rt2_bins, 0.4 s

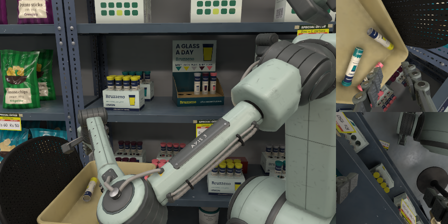R 356 -215 791, 0 0 -100, 0 100 0, 116. L 645 336 662, 63 -25 -74, 77 31 55, 39. Camera -111 674 1028, 72 -64 -26, -67 -75 0

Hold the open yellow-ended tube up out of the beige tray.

0 128 128 128 128 128 128 0 144 130 86 102 153 170 169
